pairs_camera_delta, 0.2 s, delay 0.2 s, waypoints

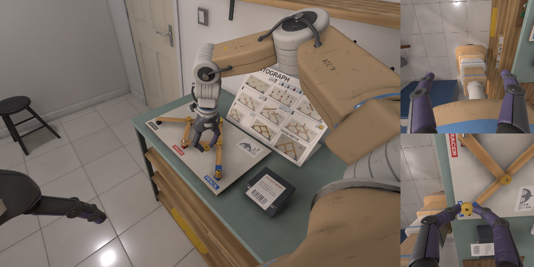R 22 46 694, 0 74 68, 83 -38 41, 19, tips 0 -19 145, 0 17 146. L -210 156 260, 0 75 67, 76 -43 48, 126, tips 0 75 146, 0 -74 147. Base. Head -40 42. Camera 641, 0 -74 -67

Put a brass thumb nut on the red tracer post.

R: position x=+0 y=+0 z=+0 rotation rx=-0.1 ry=+0.5 rz=+0.4 grip=-14 thumb thumb_x=+0 thumb_y=+10 thumb_z=-4 index index_x=+0 index_y=-14 index_z=-5 | L: position x=-1 y=+0 z=+1 rotation rx=+0.4 ry=+0.0 rz=+0.2 | base forward=+60 left=+0 turn_left=+0.0 | head pan=+0.8 tilt=+0.1
